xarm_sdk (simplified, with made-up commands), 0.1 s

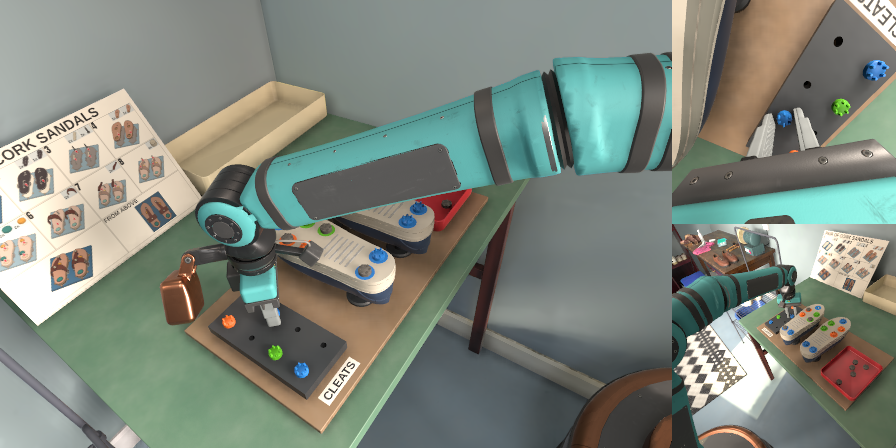R 705 437 42, 0 0 -100, -83 55 -1, 28. Camera 280 603 610, 59 -44 -67, -67 -74 -10
arm.set_servo_cartesian([704.9, 437.3, 41.7, -179.7, -0.1, -123.4])
arm.set_gripper_position(215)

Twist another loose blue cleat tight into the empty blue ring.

arm.set_servo_cartesian([704.8, 437.4, 41.9, -179.7, -0.1, -123.4])
arm.set_gripper_position(0)
